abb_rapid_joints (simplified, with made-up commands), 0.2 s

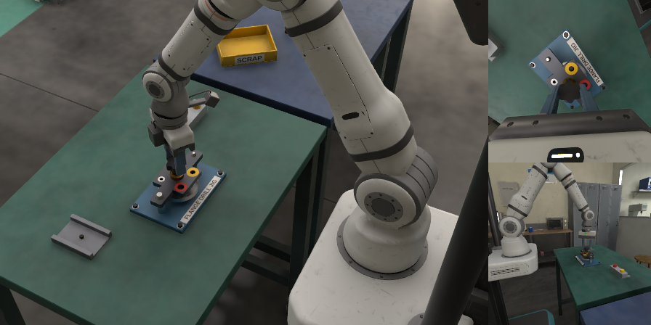R joints 3 28 119 0 33 122, 512 -23 98, 0 0 -100, -82 57 0, 37. Torso joints 524. Base. Camera -49 779 1099, 31 -62 -72, -90 -44 0
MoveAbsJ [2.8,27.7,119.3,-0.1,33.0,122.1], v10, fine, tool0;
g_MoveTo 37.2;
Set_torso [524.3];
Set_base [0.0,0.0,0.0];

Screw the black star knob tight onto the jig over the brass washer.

MoveAbsJ [2.8,27.7,119.2,-0.1,33.1,150.6], v10, fine, tool0;
g_MoveTo 0.4;
Set_base [-0.1,0.0,0.0];
